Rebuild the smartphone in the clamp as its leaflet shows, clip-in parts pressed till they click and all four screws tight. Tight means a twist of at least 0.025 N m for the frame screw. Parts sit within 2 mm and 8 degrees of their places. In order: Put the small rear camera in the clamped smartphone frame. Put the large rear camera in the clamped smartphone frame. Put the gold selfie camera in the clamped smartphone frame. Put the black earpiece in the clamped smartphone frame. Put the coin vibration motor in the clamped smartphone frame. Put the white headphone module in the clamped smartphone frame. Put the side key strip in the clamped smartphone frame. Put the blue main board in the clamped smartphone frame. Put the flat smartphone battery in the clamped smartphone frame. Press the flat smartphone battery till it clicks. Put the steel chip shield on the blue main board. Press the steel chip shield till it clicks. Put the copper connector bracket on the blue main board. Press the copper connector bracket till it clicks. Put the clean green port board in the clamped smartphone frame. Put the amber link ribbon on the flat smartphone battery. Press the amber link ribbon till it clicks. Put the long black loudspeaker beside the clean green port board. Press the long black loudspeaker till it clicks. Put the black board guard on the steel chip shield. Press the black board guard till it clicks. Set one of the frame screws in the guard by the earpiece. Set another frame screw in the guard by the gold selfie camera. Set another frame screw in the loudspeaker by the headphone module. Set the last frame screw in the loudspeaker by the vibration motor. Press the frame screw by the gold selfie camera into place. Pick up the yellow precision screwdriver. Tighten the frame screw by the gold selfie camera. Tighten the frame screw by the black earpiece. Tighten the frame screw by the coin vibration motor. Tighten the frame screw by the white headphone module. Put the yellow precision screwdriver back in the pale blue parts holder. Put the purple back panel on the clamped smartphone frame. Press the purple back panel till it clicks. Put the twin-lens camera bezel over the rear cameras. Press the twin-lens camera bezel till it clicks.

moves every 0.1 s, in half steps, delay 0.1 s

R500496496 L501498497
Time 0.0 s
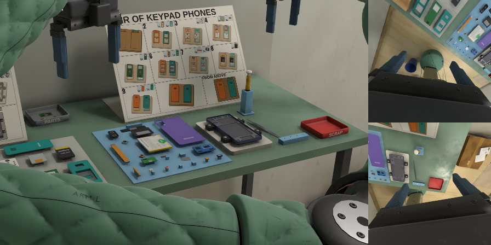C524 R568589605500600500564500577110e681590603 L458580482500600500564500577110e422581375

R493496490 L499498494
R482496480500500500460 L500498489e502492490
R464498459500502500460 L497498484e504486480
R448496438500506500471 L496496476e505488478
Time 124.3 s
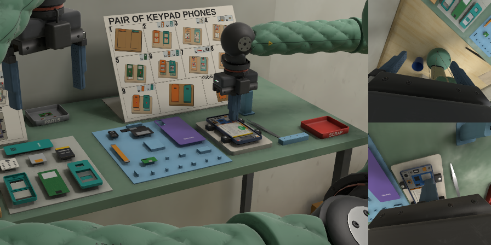C524 R536647579501600500589499546000e658595610 L449580446500600500564500577110e434575331

R501512497
R502516499
hold
hold
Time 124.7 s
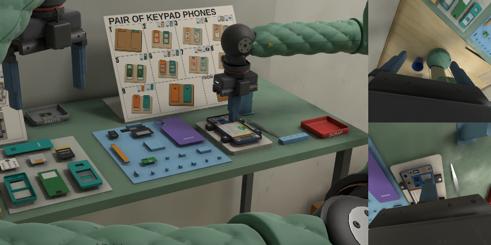C524 R536647579500600500589500546000e658596610 L449580446500600500564500577110e434575331

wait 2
R502504499
R498494496498500501540
R490474487500500500540
R476454471500500500540
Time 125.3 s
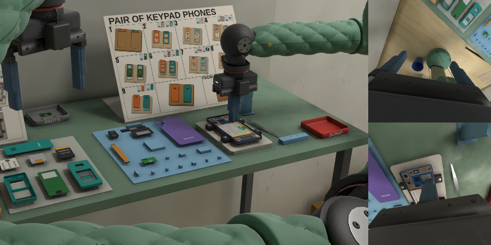C524 R536646579501600500589500546000e656595611 L448580446500600500564500577110e434575331

R456458450500502500534e429474508
R438476436e405474508
R431488428e395478505
R428496427e392486503
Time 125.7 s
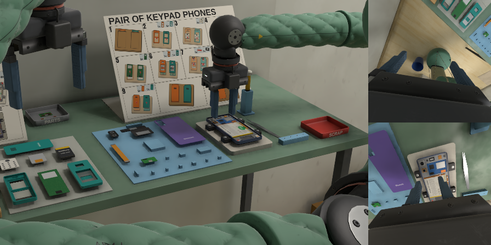C524 R525639568501600500589499545042e639589612 L449580446500600500564500577110e434575331

R429498424e389484497
R432498425e392488494
R433496429e394490488
R431496428499498503500e392490483
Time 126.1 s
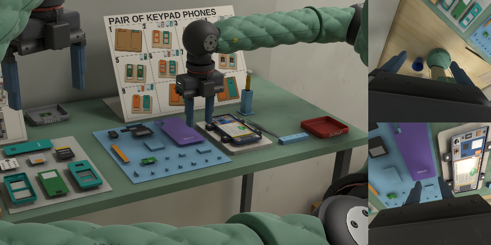C524 R506639550501600500589499545042e616585611 L448580446500600500564500577110e434575331

R431498428
R431498428
R435504433
R437510434e403498469
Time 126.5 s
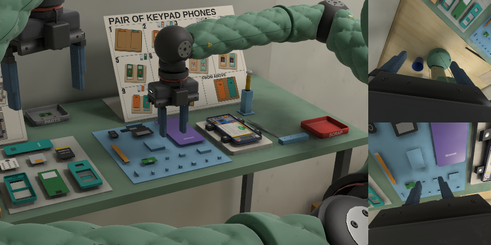C524 R492639536501600499589500546042e594584606 L448580446500600500564500577110e434575331

R454518451e428502475
R473522468e451516485
R490524487
R498520496
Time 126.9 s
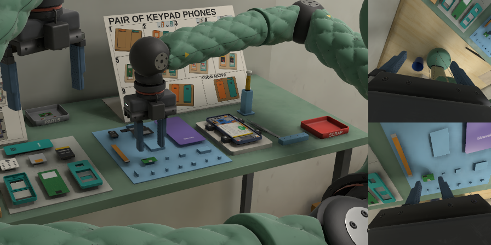C524 R483645526501600499589500546042e584585602 L448580446500600500564500577110e434575332

R502514499
R502508499
hold
hold
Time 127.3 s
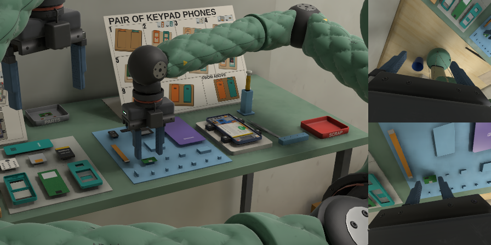C524 R482647526500600499589500546042e583586602 L448580446500600500564500577110e434575331

hold
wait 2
R504498500
R505498502
hold
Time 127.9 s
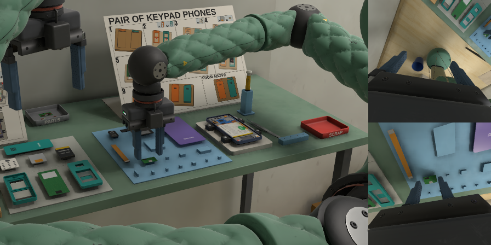C524 R483647526500600499589500546042e583586603 L448580446500600500564500577110e434575331

hold
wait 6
R502504499
R502508499502498499500
R503510501
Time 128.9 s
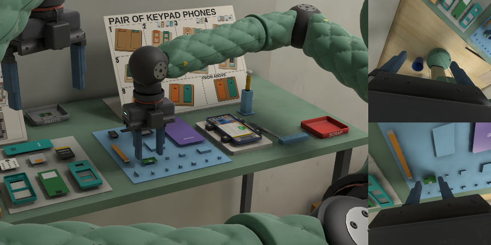C524 R483649527501600500589500547042e583587603 L448580446500600500564500577110e434575331

R503508501
R503506501
R503502501
R504500500
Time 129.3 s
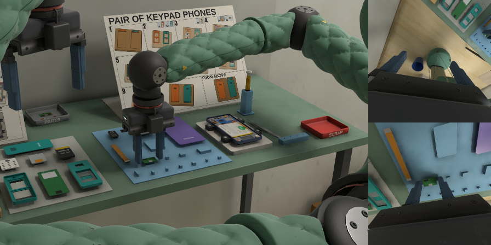C524 R483650527501600500588499547042e583588603 L448580446500600500564500577110e434575331

R504498498498500501489
R502498499
hold
hold
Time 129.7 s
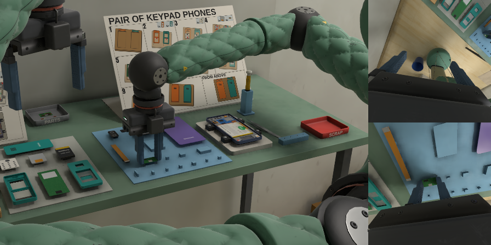C524 R483651527501600499588500547033e583588603 L448580446500600500564500577110e434575331

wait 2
R503488501
R504474500
R515456504
R529448511
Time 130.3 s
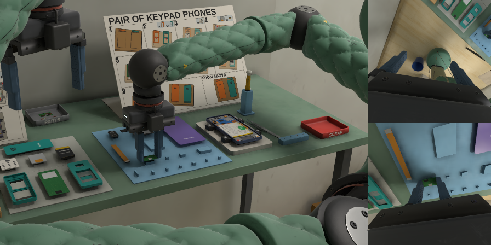C524 R484646527500600499588500547033e585586603 L448580446500600500564500577110e434575331

R557456525e553482516
R583472537
R596486543500502500500
R597494544
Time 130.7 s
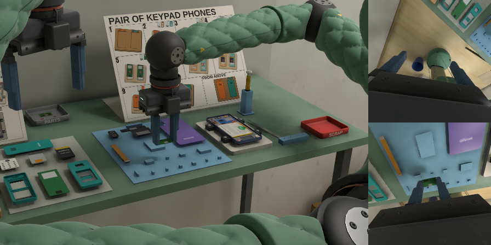C524 R500639534500600500589500546033e602584608 L449580446500600500564500577110e434575332

R595496541e597510520
R595498541e601508516
R598498542
R596500543
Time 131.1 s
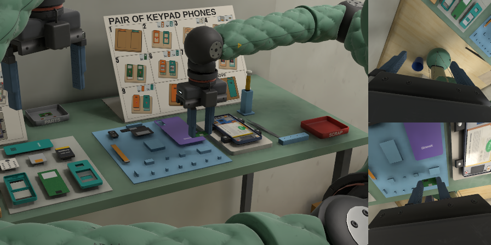C524 R518639542500600500589500546033e626586611 L448580446500600500564500577110e434575331

R594502543
R588504540e600522499
R571510532e579518495
R552516523502502499500e557516496
